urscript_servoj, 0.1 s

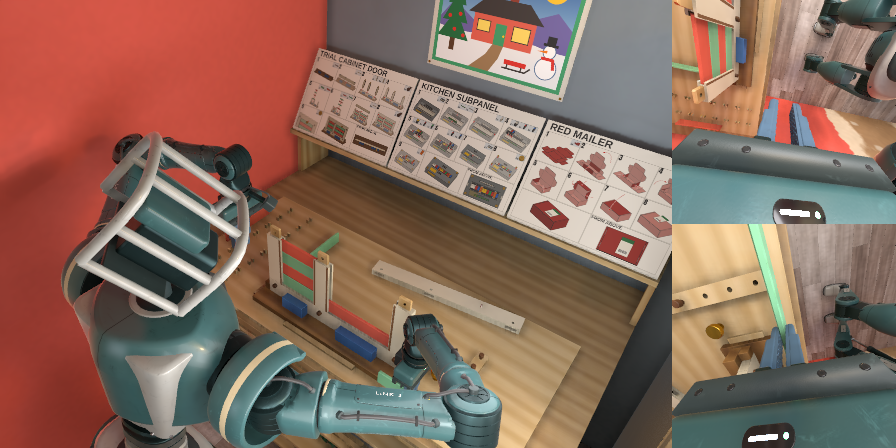R joints 100 62 -121 111 86 -68 -42, 408 -302 102, 0 0 -100, -100 -1 0, 7. L joints 111 42 -78 121 118 -103 -5, 322 135 365, 0 0 -100, -100 -1 0, 18. Torso joints 431. Base. Camera -306 -621 1154, 63 49 -61, 63 -78 3
servoj([1.7420, 1.0881, -2.1035, 1.9381, 1.5089, -1.1924, -0.7364]) # right
rq_move(239) # right
servoj([1.9359, 0.7326, -1.3641, 2.1190, 2.0511, -1.8000, -0.0934]) # left
rq_move(214) # left
set_torso([0.431])
set_base([0.000, 0.000, 0.0000])

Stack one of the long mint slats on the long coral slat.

servoj([1.7473, 1.0909, -2.1000, 1.9410, 1.5128, -1.1998, -0.7372]) # right
rq_move(255) # right
